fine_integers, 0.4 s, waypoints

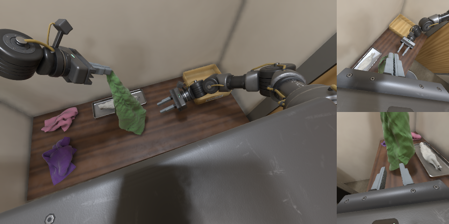R 463 -110 168, -1 96 -29, 100 1 0, 35. L 493 51 462, 29 -64 -71, -91 -42 1, 2. Base. Camera 110 -21 820, 43 -16 -89, -34 -94 0
46262,-11002,16823,-14138,-14317,-10415,3451,49254,5135,46249,21680,-13829,8840,176,0,0,0

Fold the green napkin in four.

46261,-11004,16822,-14136,-14318,-10416,3451,49327,4977,46341,24672,-10953,9218,286,13,0,3
